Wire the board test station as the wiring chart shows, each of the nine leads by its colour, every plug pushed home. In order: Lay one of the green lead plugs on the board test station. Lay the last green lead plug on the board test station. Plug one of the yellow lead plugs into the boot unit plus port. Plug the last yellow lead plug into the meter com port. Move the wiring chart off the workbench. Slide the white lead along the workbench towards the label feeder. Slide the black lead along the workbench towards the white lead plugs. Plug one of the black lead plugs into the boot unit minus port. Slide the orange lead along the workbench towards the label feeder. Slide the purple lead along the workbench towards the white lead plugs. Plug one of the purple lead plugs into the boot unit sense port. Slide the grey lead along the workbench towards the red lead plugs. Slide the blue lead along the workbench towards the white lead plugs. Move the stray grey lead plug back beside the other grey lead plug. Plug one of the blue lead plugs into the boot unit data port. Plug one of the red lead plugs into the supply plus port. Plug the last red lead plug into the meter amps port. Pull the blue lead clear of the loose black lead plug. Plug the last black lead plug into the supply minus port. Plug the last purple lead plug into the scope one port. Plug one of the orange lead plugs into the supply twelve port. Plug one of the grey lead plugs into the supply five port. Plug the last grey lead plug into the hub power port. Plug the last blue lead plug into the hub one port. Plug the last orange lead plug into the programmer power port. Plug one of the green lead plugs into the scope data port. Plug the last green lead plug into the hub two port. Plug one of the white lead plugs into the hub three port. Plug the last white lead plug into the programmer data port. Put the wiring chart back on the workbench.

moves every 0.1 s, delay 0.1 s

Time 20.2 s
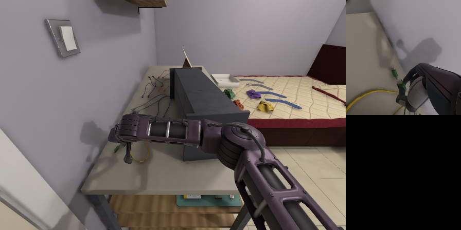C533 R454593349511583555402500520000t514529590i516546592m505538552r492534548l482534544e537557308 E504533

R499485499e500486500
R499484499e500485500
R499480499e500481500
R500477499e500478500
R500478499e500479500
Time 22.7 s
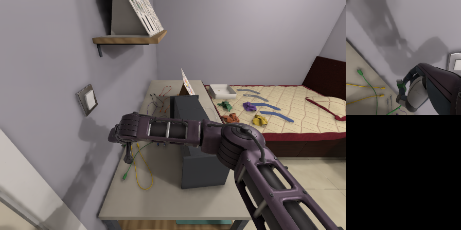C533 R454593349511583555402500520000t514529590i516546592m505538552r492535547l482535543e537556308 E504533

R500479499e501480501
R500480499e500480500
R499483499e500482500
R499487499e500485500
R499493499e500491500
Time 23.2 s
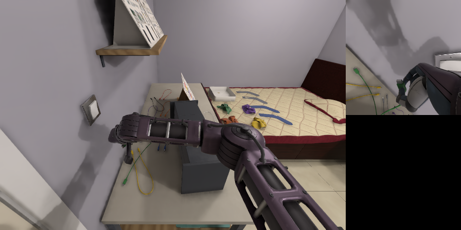C533 R454594349511583555402500520000t514529590i516546592m505538552r492535547l482535543e537557308 E504533

Re500496500
hold
hold
R519500509
R539502520501499500500
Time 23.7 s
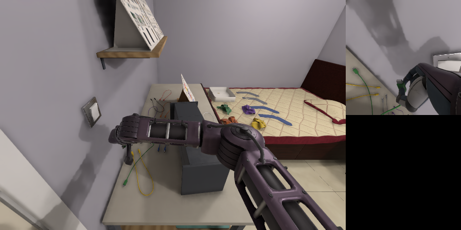C533 R455595350511583555402500520000t514529590i516546592m505538552r492535547l482535543e537557308 E504533

R552504528500498500500
R553504528500498500500
R552504527500498500500
R551504527
R551504527500498500500
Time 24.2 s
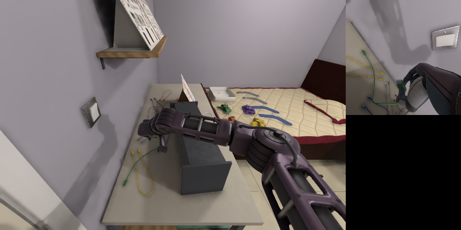C533 R479597363510583555402500517000t514529590i516546592m505538552r492535547l482535543e555559307 E504533

R551504528500498499500
R551504528500498499500e524502491
R551505527501498500500e520502493
R551505526501498500500e515506495
R551506526500498499500
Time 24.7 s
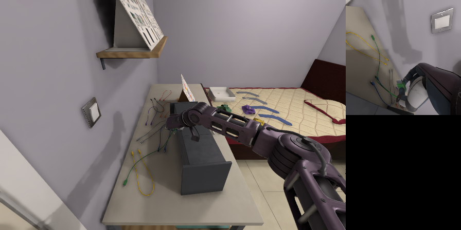C533 R507600378507583556401500514000t514529590i516546592m505538552r492535547l482535543e570561302 E504533

R551506526500498499500
R550508524
R549510521501498500500
R545513515
R530515502
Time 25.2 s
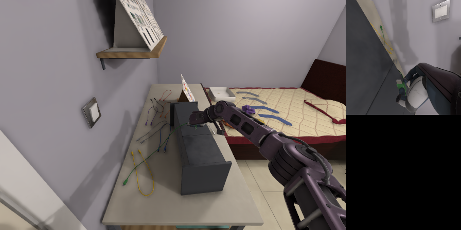C533 R532605390505583556401499511000t514529590i516546592m505538552r492535547l482535543e570567301 E504533

R514516490
R503514485
R499511486
R498507491500499499500
hold
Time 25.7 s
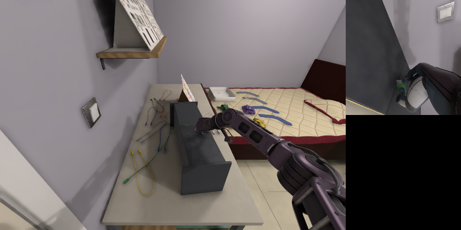C533 R535611385506583556401500511000t514529590i516546592m505538552r492535547l482535543e576571298 E504533

hold
hold
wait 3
R498498499
hold
hold
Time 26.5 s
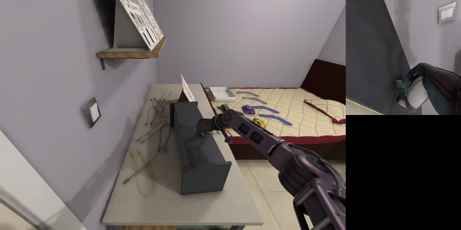C533 R535611385506583556400501510000t514529590i516546592m505538552r492535547l482535543e576571298 E504533

hold
Rt502510495i502490494
Rt499500500i500499500
Rt500498500i500502500
Rt500495500i500504500
Rt500491500i499513499m500499502r500500501l500500501
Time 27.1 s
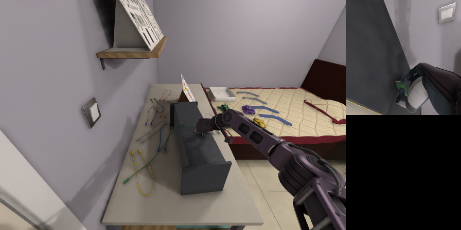C533 R535611385506583556400501510004t514526590i516548592m505538552r492535547l482535543e576571298 E504533

Rt500489501i498514499m500499506r500499505l501497503
Rt500494500i499509499m500498506r500499504l500499504
Rt500501500i499502500m500499506l501498503
Rm500500504r500500502l500500504
Ri500498500m500501503
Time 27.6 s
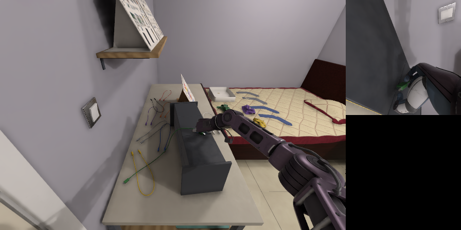C533 R535611385506583556400501510016t514519591i514560592m505536560r492534551l482533547e576571298 E504533

Ri500499500m500501502
Rr500500502l500500501
R499498499l500500501
R499497499
R499493499r500500502
R498489499e502490500
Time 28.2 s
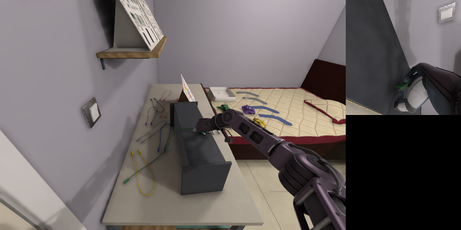C533 R535611385506583556400501510014t514521591i514559592m505537562r492534554l482533550e576571298 E504533

R498482499e502488501
R499476499e502487501
R499478499e502490500
hold
R499496499
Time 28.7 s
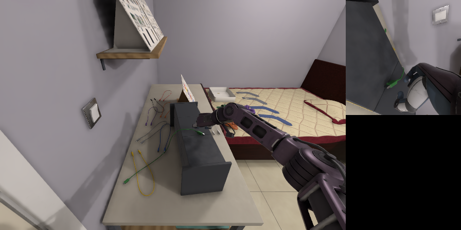C533 R535603385506583556400501510014t514521591i514559592m505537562r492534555l482533550e577566298 E504533

hold
hold
hold
hold
hold
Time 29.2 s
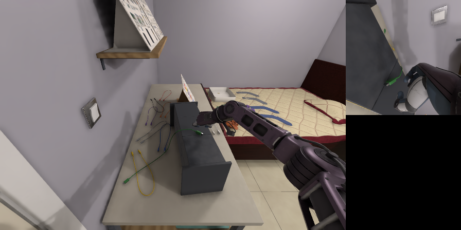C533 R535602385506583556400501510014t514521591i514559592m505537562r492534555l482533550e577566298 E504533

hold
R512494487t500502499i500498499
R525489475t501504498i501495498m500500498r500500498l501500499
R535488465t500501499i500498499m499500500r499500500l501500500
R537491463t500499501i500501501m500500501
